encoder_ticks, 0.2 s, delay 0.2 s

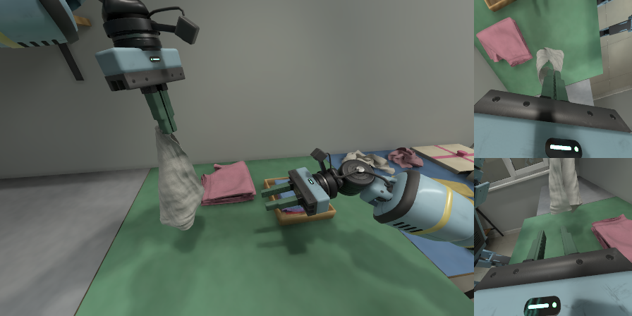R joints 90 57 -62 109 -39 48 -69, 479 -111 197, -2 97 -23, 100 2 -1, 30. L joints 157 21 -99 73 128 -101 114, 518 95 381, -7 -11 -99, -86 52 1, 2. Torso joints 342. Base. Head -6 34. Camera 223 -9 501, 82 -8 -56, -10 -100 0
3071,2700,1344,3292,1605,2593,1264,30,3839,2282,926,2881,3509,900,3349,2,342,0,0,2048,1984,2439

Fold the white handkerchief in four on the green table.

3069,2700,1343,3292,1605,2593,1263,30,3820,2279,946,2872,3511,863,3183,0,343,0,0,2048,1984,2439
